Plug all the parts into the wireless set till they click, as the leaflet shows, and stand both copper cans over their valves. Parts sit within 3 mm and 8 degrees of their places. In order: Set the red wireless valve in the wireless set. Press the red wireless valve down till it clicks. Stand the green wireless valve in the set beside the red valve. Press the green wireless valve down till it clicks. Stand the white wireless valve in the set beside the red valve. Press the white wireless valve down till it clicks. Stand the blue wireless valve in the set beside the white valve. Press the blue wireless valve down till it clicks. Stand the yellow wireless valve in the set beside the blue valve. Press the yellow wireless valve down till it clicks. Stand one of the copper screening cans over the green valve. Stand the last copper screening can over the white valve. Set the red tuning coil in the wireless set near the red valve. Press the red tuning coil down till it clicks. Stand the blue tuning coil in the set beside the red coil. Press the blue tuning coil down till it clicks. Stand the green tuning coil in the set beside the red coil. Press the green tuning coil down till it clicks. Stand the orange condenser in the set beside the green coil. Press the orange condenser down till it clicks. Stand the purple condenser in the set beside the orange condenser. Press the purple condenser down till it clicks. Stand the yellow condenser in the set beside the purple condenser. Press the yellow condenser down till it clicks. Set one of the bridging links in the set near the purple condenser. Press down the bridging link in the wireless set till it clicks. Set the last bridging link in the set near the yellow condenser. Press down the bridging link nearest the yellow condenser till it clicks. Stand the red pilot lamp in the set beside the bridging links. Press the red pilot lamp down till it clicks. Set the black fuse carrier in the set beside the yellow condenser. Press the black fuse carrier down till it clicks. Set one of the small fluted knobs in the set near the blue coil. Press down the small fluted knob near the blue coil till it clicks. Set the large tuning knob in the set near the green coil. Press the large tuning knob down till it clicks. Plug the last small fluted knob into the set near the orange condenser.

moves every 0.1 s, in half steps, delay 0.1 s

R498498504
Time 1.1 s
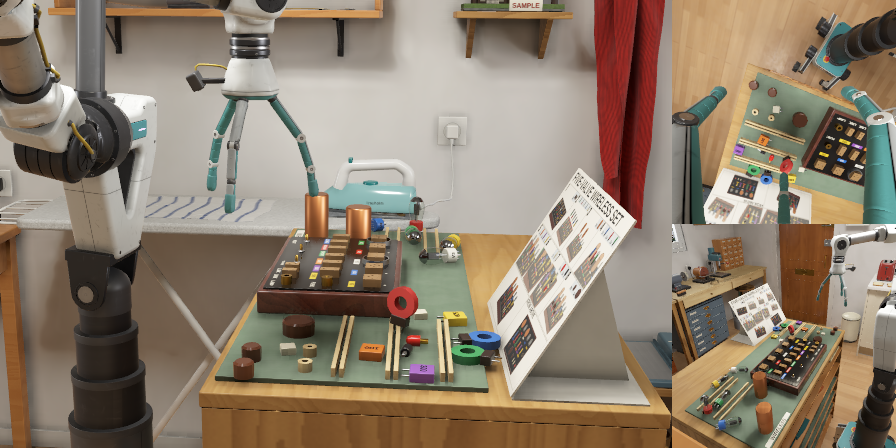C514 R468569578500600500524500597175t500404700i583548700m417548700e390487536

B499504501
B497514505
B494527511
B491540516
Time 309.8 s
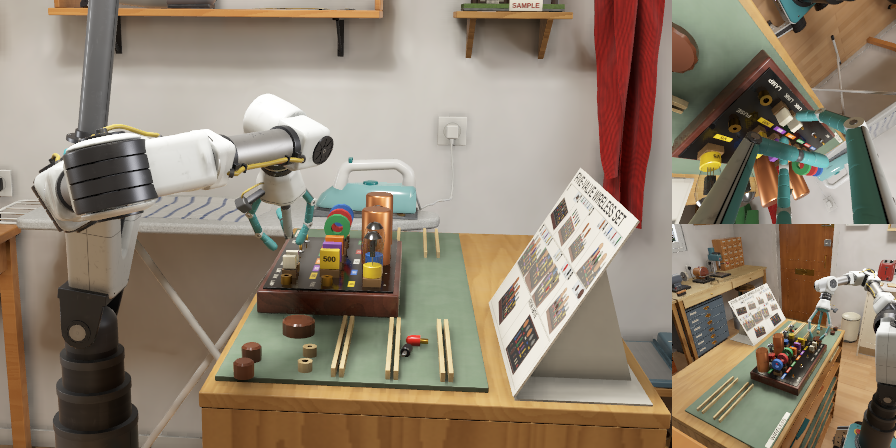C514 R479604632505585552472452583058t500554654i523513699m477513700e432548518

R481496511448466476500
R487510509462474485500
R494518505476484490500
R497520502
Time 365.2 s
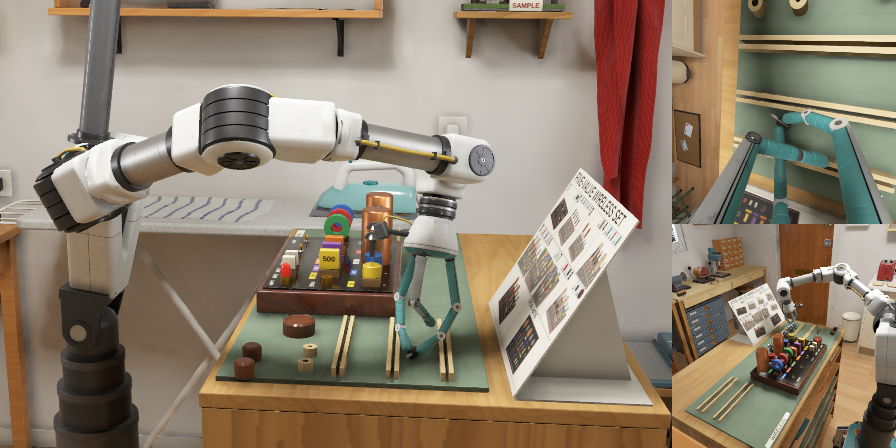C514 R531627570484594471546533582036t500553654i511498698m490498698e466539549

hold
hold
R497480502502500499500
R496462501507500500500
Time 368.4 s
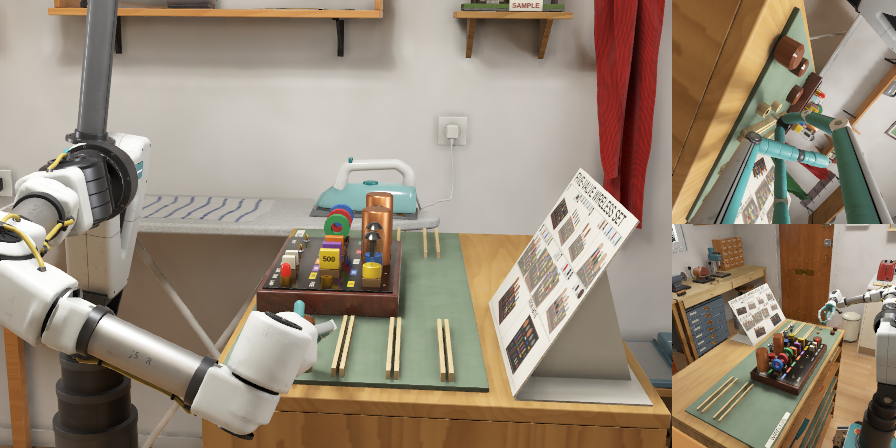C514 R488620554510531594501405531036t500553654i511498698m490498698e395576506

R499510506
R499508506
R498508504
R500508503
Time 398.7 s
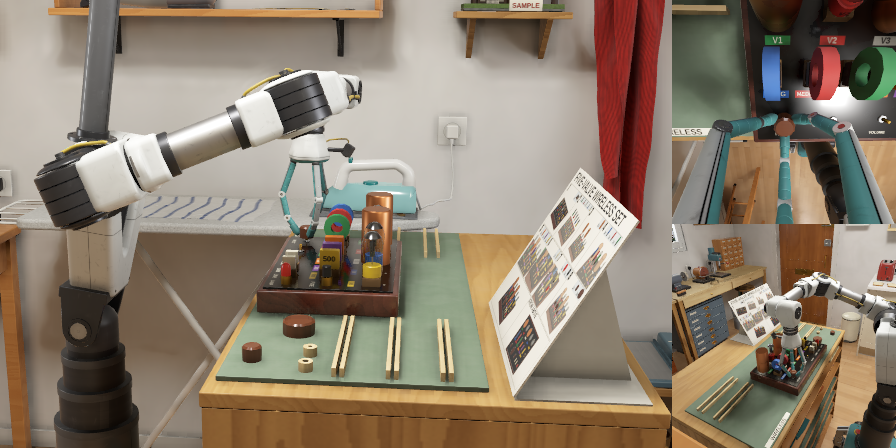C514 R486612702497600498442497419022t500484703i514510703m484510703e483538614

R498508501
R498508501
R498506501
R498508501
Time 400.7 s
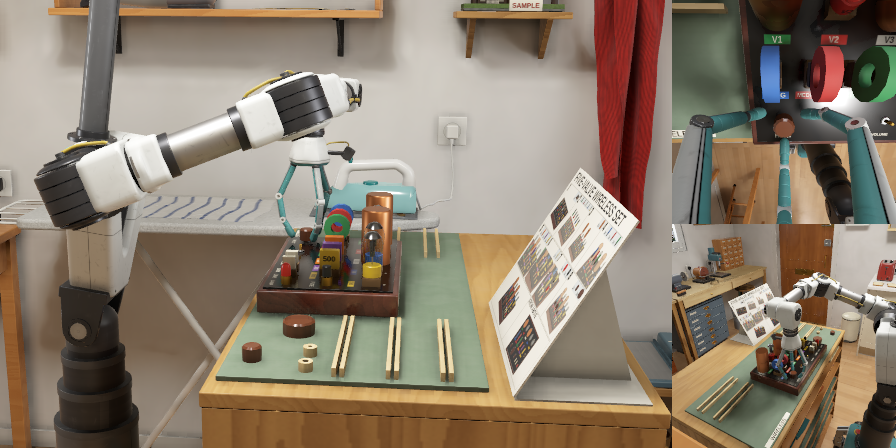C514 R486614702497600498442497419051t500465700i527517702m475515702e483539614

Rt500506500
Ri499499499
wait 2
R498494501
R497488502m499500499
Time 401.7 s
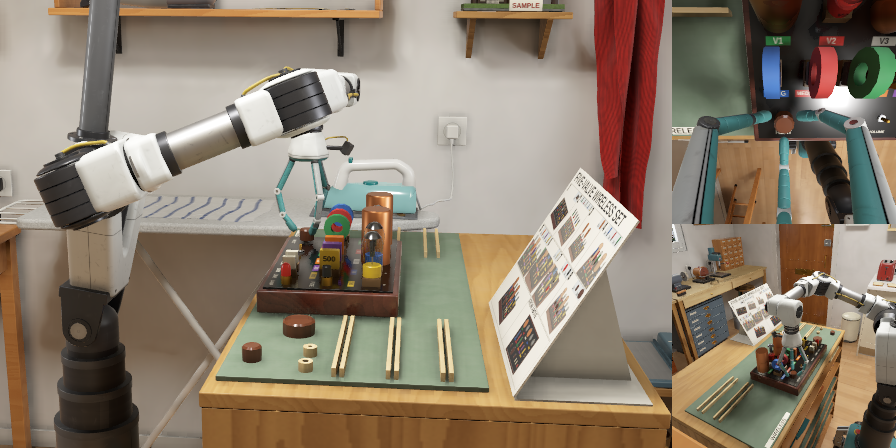C514 R486611702499600499442499419041t500473700i523514700m477514699e482538614

hold
R498492501
hold
R497496502
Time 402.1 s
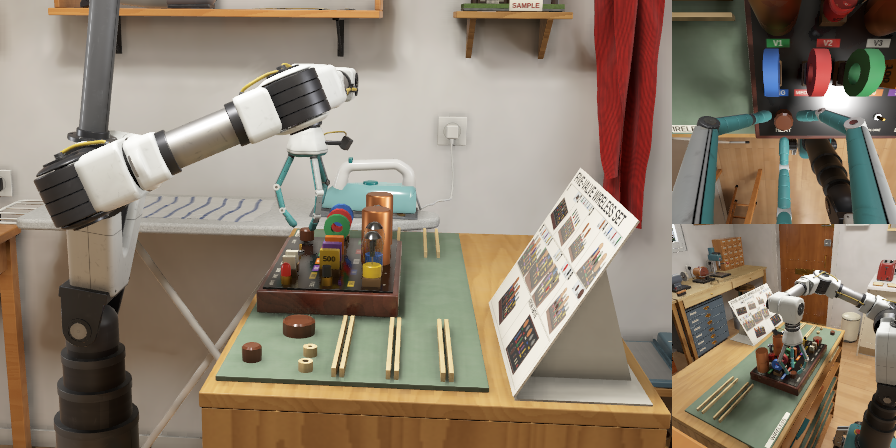C514 R486609701500600500442500419041t500473700i523514700m477514699e482536613

hold
hold
Rt500518500i483490500m516491501
hold
Rt500517500i485491500m515491500
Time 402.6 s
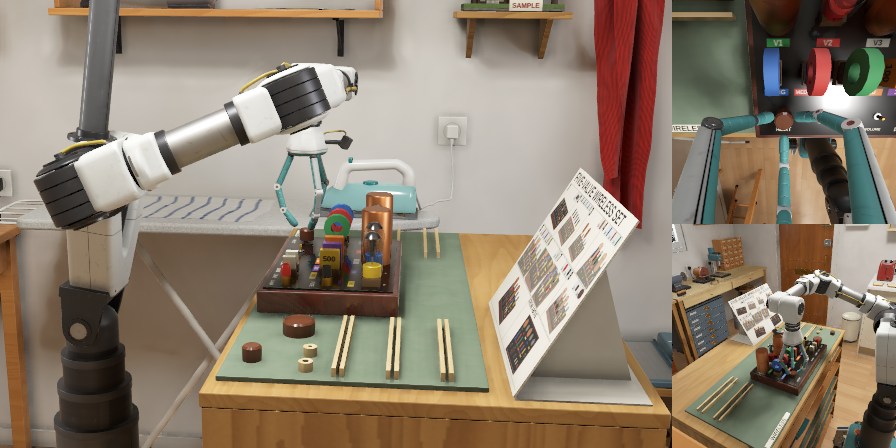C514 R486609702500600500442500419023t500482700i515509700m484510700e482536613

Rt500507499
hold
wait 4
R498502501
R498504501
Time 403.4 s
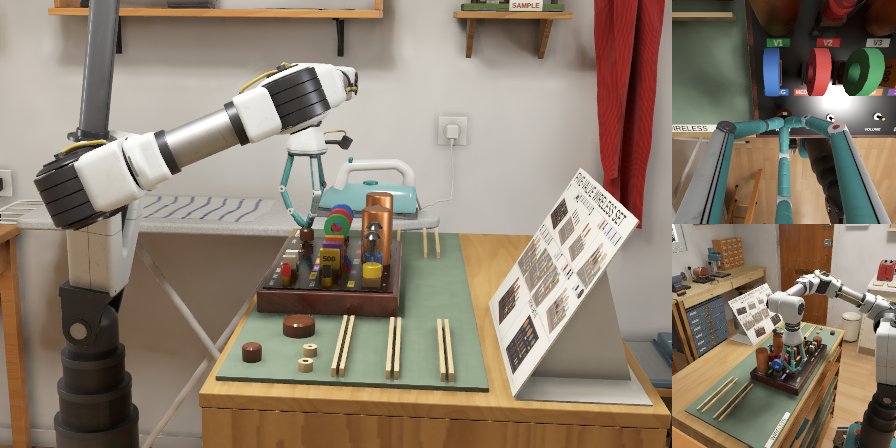C514 R486609702500600500442500419001t500493699i506503700m494504700e482536613

R498510501
R500512503
R497514502
R498520504m502499499
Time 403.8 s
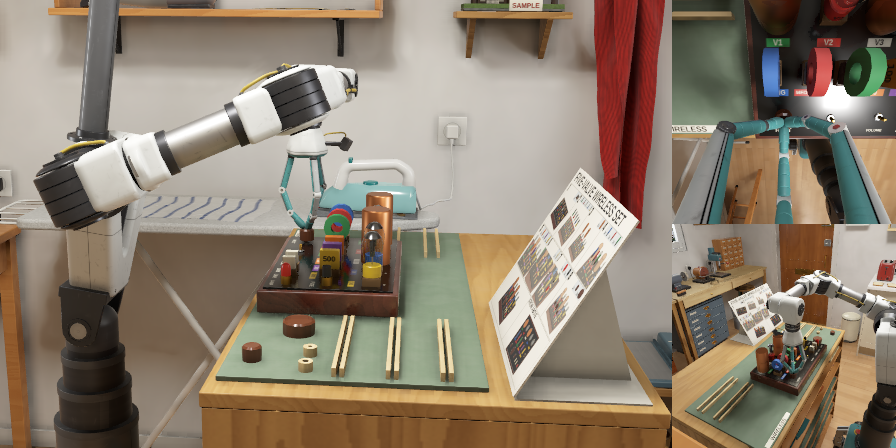C514 R486609701500600500442500419001t500493699i506503700m494503700e482536613

R500524503i499500500
R500528503m503499500
R500530503t500501501i498500501
R500534503m504498501
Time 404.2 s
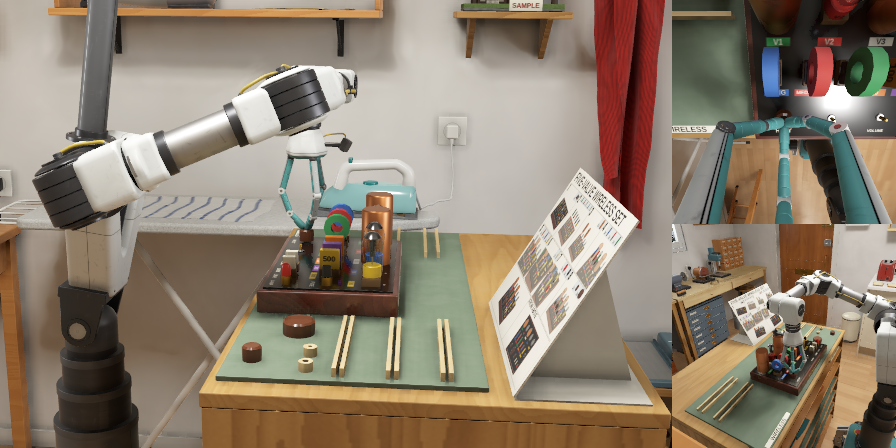C514 R486610702500600501442501419001t500494699i506504699m494504699e482537613

Rt500501502i497499502
hold
R500524503
R500514503
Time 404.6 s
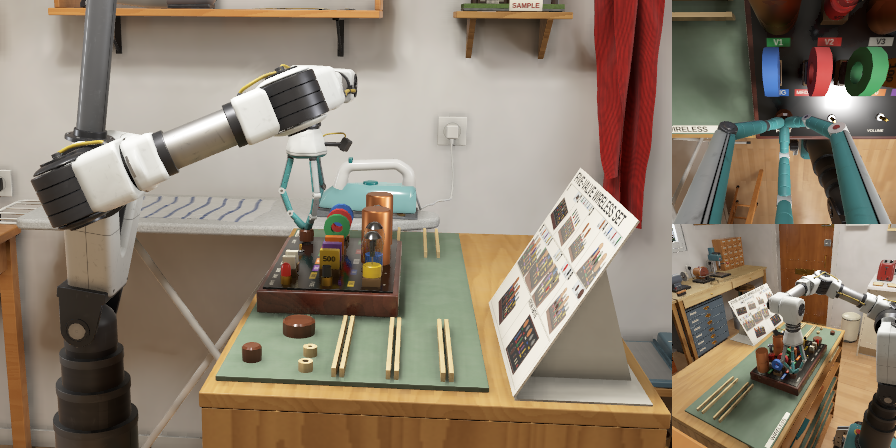C514 R486610702500600501442501419001t500494700i506504700m494504700e482537613

R500498503
R498484501
R498482501t500499498i500499498m500499498
Ri500499497m500500498
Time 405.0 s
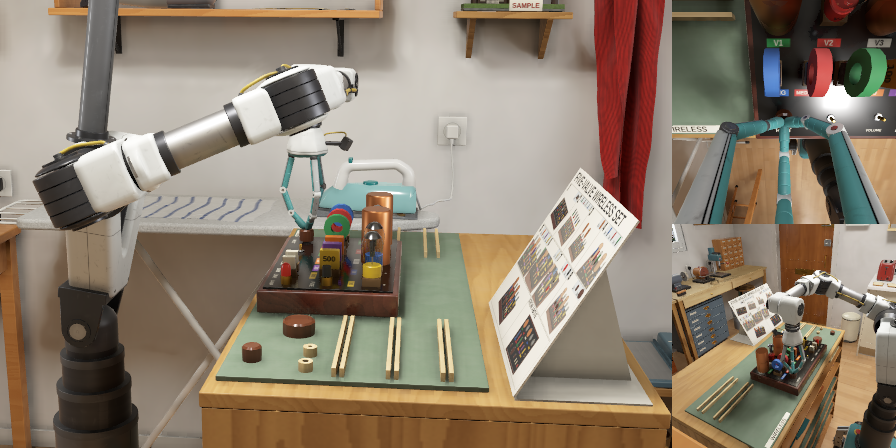C514 R486609702500600500442500419000t500493701i506504701m495503701e482537613

Ri500500498m500500499
Rt500501500
hold
hold
R497478502
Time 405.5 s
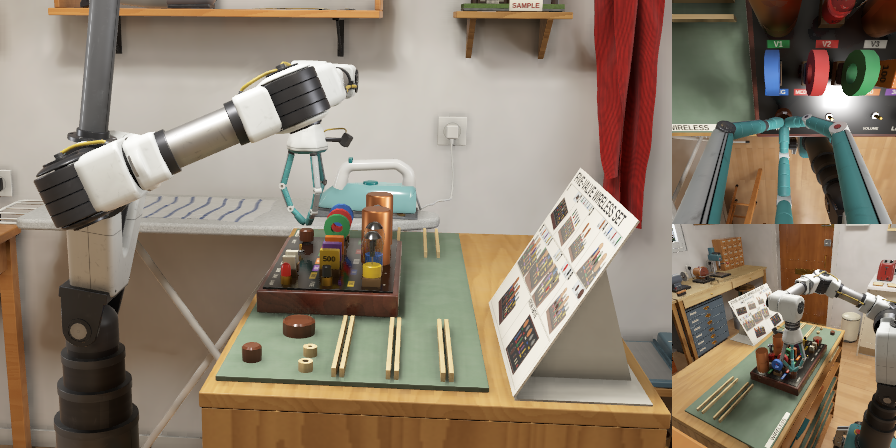C514 R486607701500600500442500419001t500493699i506504699m494504700e482536613

R497456502500502500500
R497430502500504500500
R498418497500506500500
R498426477500508500500
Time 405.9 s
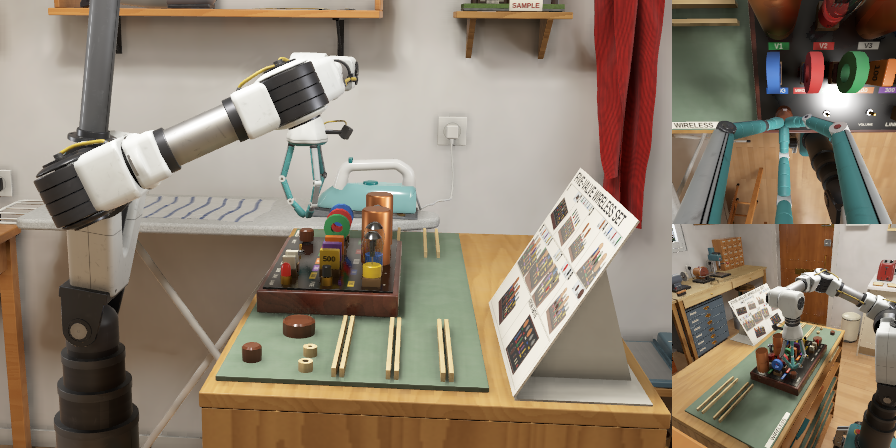C514 R486602702500600500441500419001t500493699i506504699m494504700e481533613

R498444450500508500500
R498464412500510500500
R498476378500512500500
R498486351500516500500e486492355
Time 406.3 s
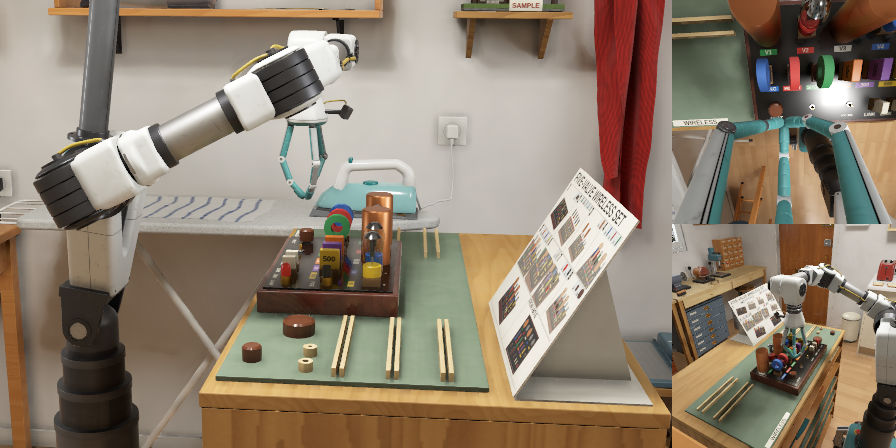C514 R486592695500600500438500422001t500493699i506504699m494504700e479529606

R498490336500518500500e477498342
R496494330498520501500
R496496328498522501500
R498498329498522501500
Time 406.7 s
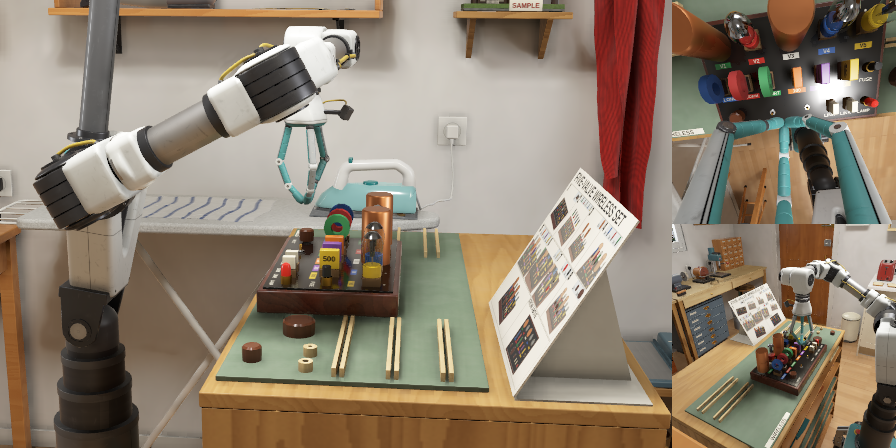C514 R486590670500600501431501428001t500493699i506504699m494504700e476528581

R498498329498522501500
R496500330498522501500
R496504330498522501500e419536356
R496508330498522501500e410540365
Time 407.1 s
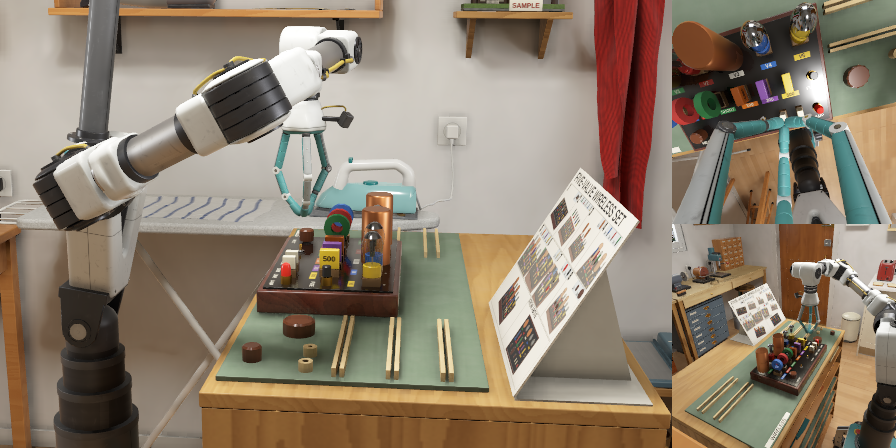C514 R486590642500600501422501437001t500493699i506504699m494504700e467532556

R496514333497520500500e402544371
R496522340497520500500
R498532356498518501500
R498548388498514501500
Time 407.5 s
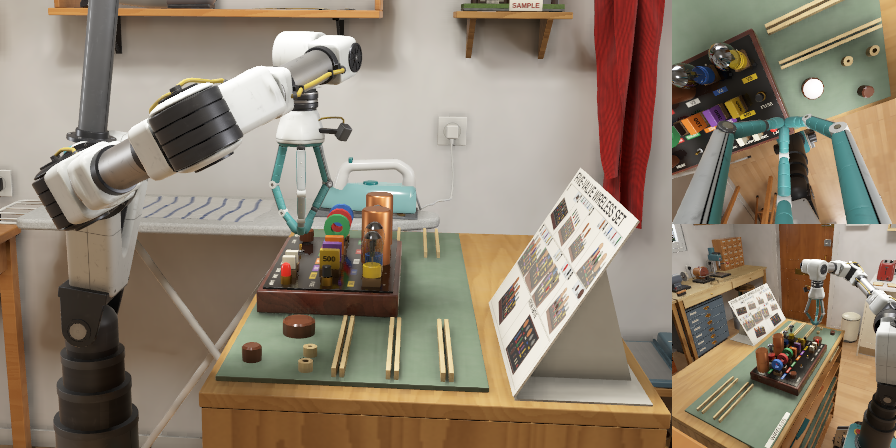C514 R486592614500600501415501447001t500493699i506504699m494504700e451539534

R498564422498512501500
R498586460497510500500
R498602484497510500500e482546476
R498598497e491540484
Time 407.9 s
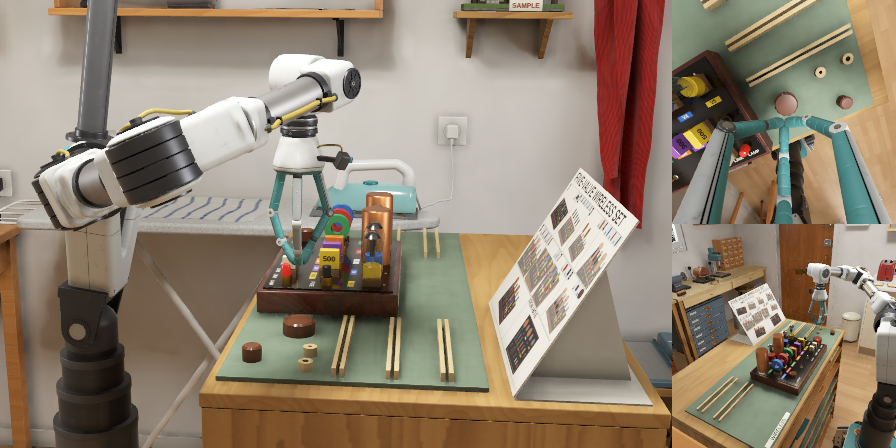C514 R485602598500600501412500453001t500493699i506504699m494504700e442548523

R498580501e493534487
R497550502500502500500e493522490
hold
hold
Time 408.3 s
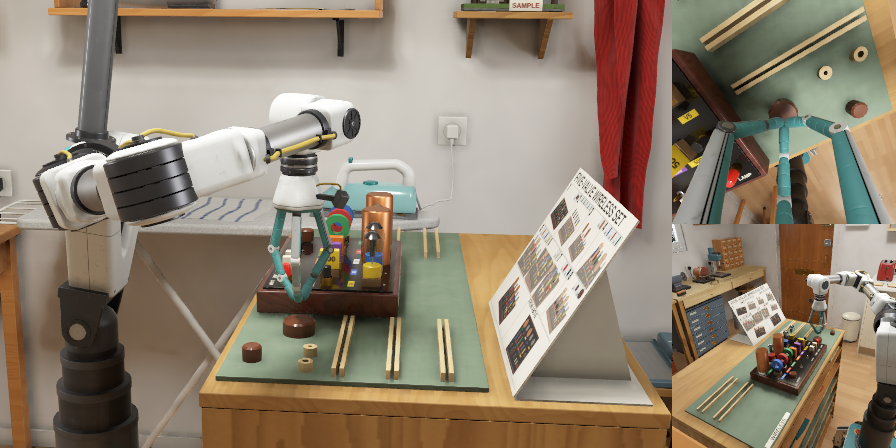C514 R485616597500600500410500456001t500493699i506504699m494504700e441553522

hold
hold
hold
Rt500483500i517510501m484509500
hold
